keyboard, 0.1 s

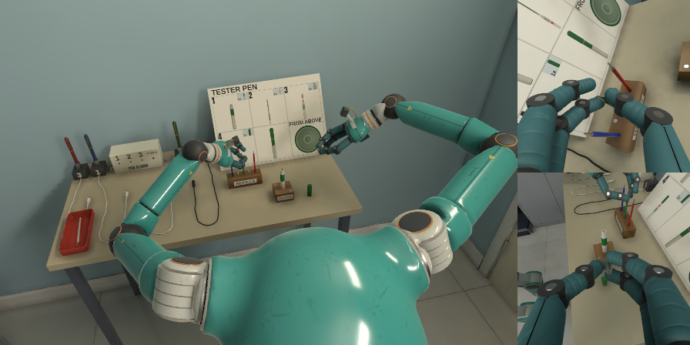R 161 675 949, -81 58 0, 0 0 100, 1, tips 0 -8 146, 12 11 148, -12 8 146. L -98 740 1023, 50 56 66, 42 51 -75, 4, tips 0 10 145, 12 -17 147, -12 -6 146. Base. Camera 863, -4 62 78, 100 6 0

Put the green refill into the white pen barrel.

R> x1 L> r1 x4
